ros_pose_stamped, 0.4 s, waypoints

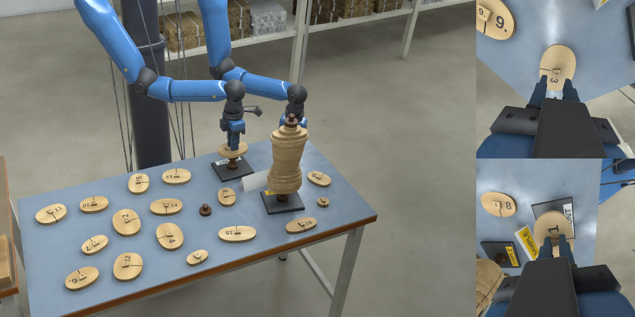R 371 181 119, 0 1 -100, -100 1 0, 17. L 388 414 64, 0 0 -100, -69 -73 0, 34. Base. Camera 1663 -407 1166, -71 34 -62, 41 91 3
right_pose: {position: {x: 0.3715, y: 0.1806, z: 0.1190}, orientation: {x: -0.704, y: 0.710, z: 0.002, w: 0.002}}
right_gripper: {position: 0.0170}
left_pose: {position: {x: 0.3879, y: 0.4136, z: 0.0645}, orientation: {x: 0.929, y: -0.369, z: 0.000, w: 0.000}}
left_gripper: {position: 0.0338}
base: {forward: 0.0000, left: 0.0000, turn_left: 0.000}

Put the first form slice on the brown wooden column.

right_pose: {position: {x: 0.3700, y: 0.1809, z: 0.1127}, orientation: {x: -0.704, y: 0.710, z: 0.002, w: 0.002}}
right_gripper: {position: 0.0003}
left_pose: {position: {x: 0.3879, y: 0.4134, z: 0.0646}, orientation: {x: 0.929, y: -0.369, z: 0.000, w: 0.000}}
base: {forward: -0.0001, left: 0.0000, turn_left: 0.000}
